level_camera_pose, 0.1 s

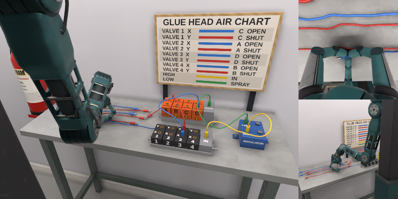R -239 533 772, 2 100 5, 66 3 -75, 9, tips 0 -13 134, 9 5 133, -13 8 135. Base. Camera 534, -3 48 87, 100 5 0
R440633443502600505566503425009t500500500i500500500m500500500 B500500500

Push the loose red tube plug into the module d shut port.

R436629443502600505567503426000t500507496i492495495m512493492
